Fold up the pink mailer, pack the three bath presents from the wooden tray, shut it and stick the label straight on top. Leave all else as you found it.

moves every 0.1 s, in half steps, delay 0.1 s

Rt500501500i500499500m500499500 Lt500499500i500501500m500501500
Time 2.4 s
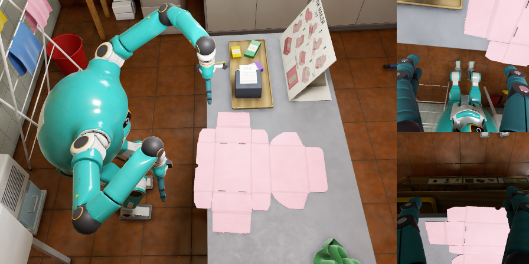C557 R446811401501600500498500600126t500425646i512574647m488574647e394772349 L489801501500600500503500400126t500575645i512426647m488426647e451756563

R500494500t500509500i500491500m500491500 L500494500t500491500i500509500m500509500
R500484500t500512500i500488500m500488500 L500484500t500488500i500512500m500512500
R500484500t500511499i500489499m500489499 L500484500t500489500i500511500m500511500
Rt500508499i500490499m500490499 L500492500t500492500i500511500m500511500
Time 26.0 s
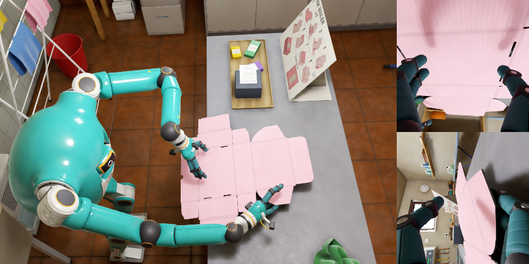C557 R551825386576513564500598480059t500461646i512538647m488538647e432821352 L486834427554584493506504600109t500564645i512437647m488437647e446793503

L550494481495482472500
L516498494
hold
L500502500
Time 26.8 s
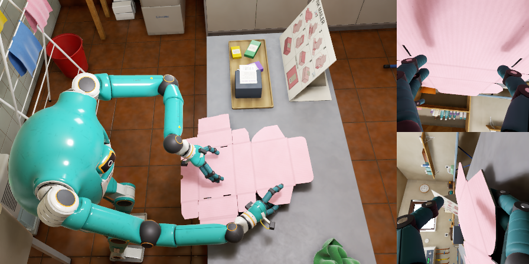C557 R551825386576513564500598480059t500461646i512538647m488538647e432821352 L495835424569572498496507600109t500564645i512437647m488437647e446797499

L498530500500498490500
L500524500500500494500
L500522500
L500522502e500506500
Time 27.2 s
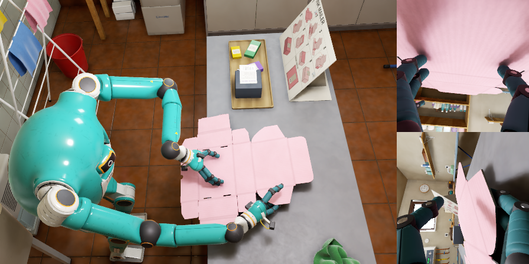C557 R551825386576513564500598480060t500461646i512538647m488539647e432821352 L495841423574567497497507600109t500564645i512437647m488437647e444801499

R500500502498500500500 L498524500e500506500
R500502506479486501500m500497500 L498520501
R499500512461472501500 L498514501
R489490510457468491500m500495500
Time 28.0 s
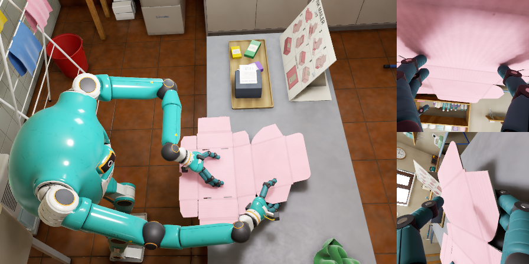C557 R546822389558530576524583449060t500461646i512539647m488539647e438812346 L495843423575566497497507600110t500564645i512437647m488437647e444801499

R455472507474456463500 Lt500500501i500500499
R449480508476454463500
R447482507479452462500m500496500
R445488507483452461500i500498500 Li500499500
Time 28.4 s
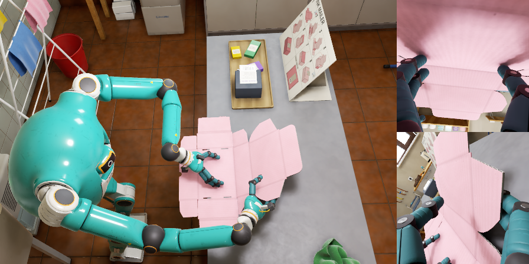C557 R535817390540532586560561449060t500461646i512539647m488538646e438810343 L495843423575567498497507600110t500564646i512437646m488437647e445801499

R443490504483452461500
R439496504485452459500
R437498505488452458500
R432502502489456454500i500497500
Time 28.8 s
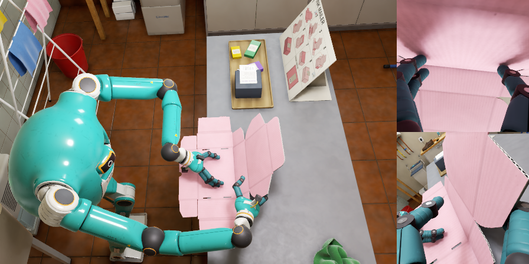C557 R522815392519534592589533470060t500461646i512539647m488537647e438809341 L495843423575567498497506600110t500564646i512437646m488437647e445801499

R428502499490462450500
R428508492493466447500 Lt500500499
R427514488493468445500 Li500499501
R429524487496468443500m500498500
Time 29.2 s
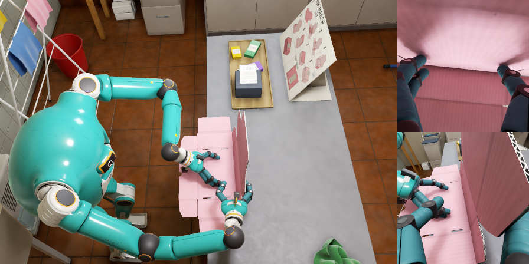C557 R507816391506537593600494495059t500461646i512538647m488537647e430818336 L495843423575567498497507600110t500564646i512437646m488437647e444801499

R433530488499468444500
R437538487501468447500
R446542487500470449500
R465532491500480465500 Li500501500
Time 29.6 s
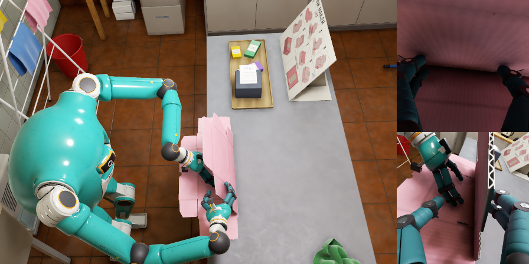C557 R491824388500538593585451520059t500461646i512538647m488537647e421827332 L495843423575567497497507600110t500564645i512436647m488437647e444801499

R488514497501492486500
R500502500i500498499
R504498501500500502500m500499499 Lt500500501
R523482506499512522500
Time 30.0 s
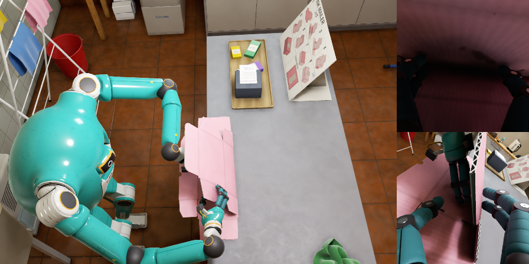C557 R489826388499537593581446523058t500461646i512537646m488537647e419828332 L495843423575567497497507600110t500564645i512436647m488437647e444801499

R549462510499526547500i500499500 Li500501500
R569458513501534562500
R577464515503534565500m500501501
R581474516503534565500i500500501
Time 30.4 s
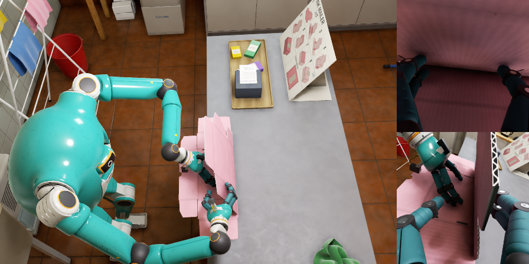C557 R500819390503537593597477506058t500461646i512537646m488536646e429820335 L495843423575567498497507600110t500564646i512437647m488437647e445801499

R585482513504534565500 Li500501500
R582488502508536558500
R575488490509538548500
R564484477508542535500i500501500
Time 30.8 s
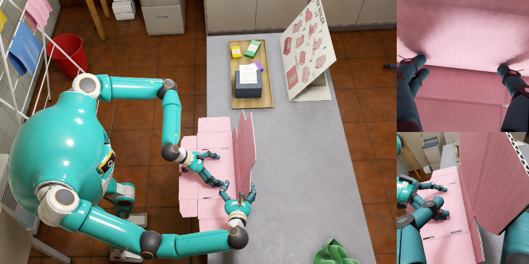C557 R517815391511535593596522481059t500461646i512537647m488538647e438808340 L495843423575567498497507600110t500564646i512437646m488437647e445801499

R554480464506542524500
R541488452504534516500
R529498443505524514500
R524504436505518512500
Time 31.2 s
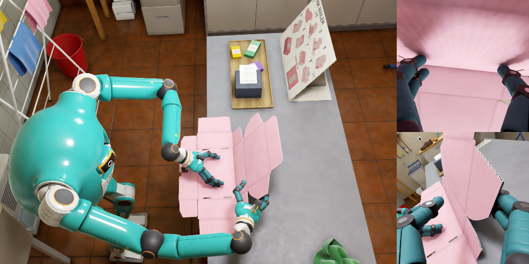C557 R528811382529534589582539458059t500461646i512538647m488538647e438807337 L495843423575567498497507600110t500564646i512437646m488437647e445801499

R521506439503514511500 Li500502501
R514504458502508507500
hold
hold
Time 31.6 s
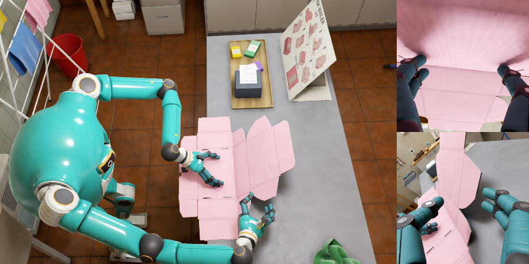C557 R531812372534533588576545453059t500461646i512538647m488538647e438803334 L495843423575567498497507600110t500564646i512437647m488437647e445801499

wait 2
Li500502500
R502502500
R504504501
hold
